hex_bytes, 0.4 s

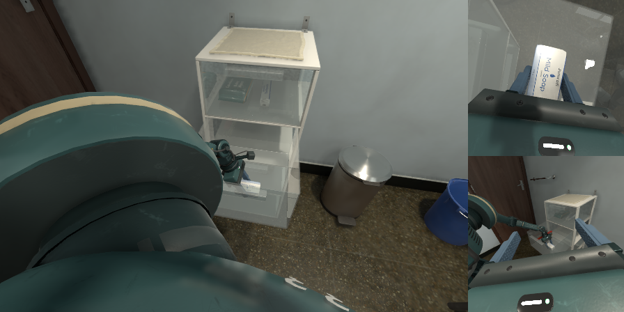R 344 121 93, -58 7 81, 80 -13 58, 110. L 49 660 500, 48 87 -12, -21 -2 -98, 56. Camera 680, 0 70 71, 100 0 0

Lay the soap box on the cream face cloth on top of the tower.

80080080080080080000096C7F657C8827FA74E815
